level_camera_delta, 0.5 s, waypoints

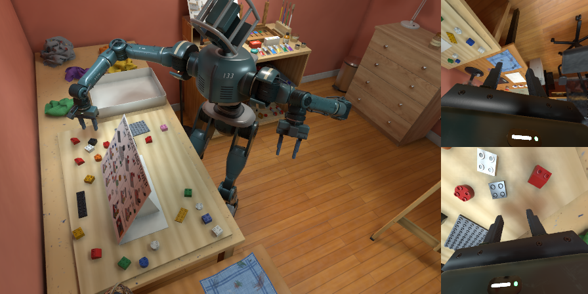R -578 966 1057, -1 100 -1, -100 0 8, 49. L 305 754 738, -11 88 -45, 97 0 -24, 50. Base. Camera 1037, 5 71 71, 100 -7 0

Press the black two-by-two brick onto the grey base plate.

R516496459500508500500 L500500500
